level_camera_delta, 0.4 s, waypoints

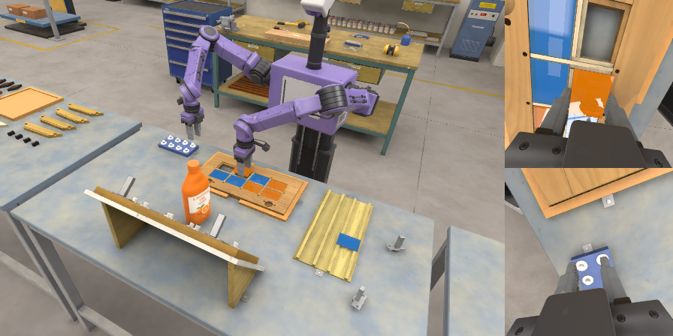R -230 758 1210, 0 100 0, -58 0 -81, 35. L -1 822 1055, 0 100 0, 46 0 89, 52. Base. Camera 865, 2 61 79, 100 -4 0

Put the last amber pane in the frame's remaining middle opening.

R501500499 L501505498500500501494 B500500500
